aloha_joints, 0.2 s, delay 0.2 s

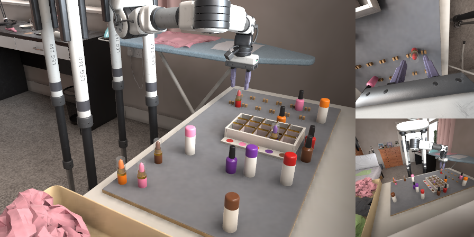R joints 3 100 -100 125 94 -76 12, 449 335 101, -1 0 -100, -95 -31 1, 44. Torso joints 629. Base. Camera 1224 -638 540, -69 59 -43, 65 76 0
[0.059, 1.753, -1.738, 2.177, 1.634, -1.322, 0.207, 0.40, 0.629, 0.000, 0.000, 0.000]

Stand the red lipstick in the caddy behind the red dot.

[0.044, 1.718, -1.804, 2.168, 1.569, -1.287, 0.218, 0.40, 0.630, 0.000, 0.000, 0.000]
